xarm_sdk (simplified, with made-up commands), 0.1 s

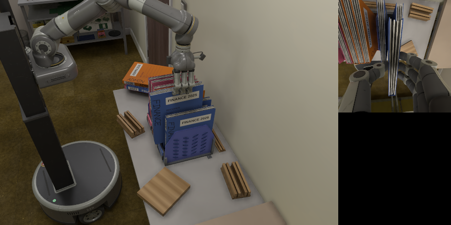R 499 -528 444, -9 -9 -99, -21 -97 11, 20, tips 0 -26 176, 30 17 178, 0 17 178, -30 17 178. Base. Camera -14 -1356 1181, 36 65 -67, 88 -48 1
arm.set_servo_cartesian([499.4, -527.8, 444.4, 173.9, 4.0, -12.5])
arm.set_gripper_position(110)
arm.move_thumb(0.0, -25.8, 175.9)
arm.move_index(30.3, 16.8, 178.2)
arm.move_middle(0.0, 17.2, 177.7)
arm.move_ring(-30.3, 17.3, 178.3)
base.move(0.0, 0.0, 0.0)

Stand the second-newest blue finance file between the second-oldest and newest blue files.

arm.set_servo_cartesian([516.1, -531.1, 418.6, 173.8, 2.2, -12.4])
arm.set_gripper_position(28)
arm.move_thumb(0.0, -5.7, 168.2)
arm.move_index(30.3, 7.6, 174.8)
arm.move_middle(0.0, 7.0, 173.5)
arm.move_ring(-30.3, 5.5, 173.9)
base.move(-0.1, 0.0, 0.0)
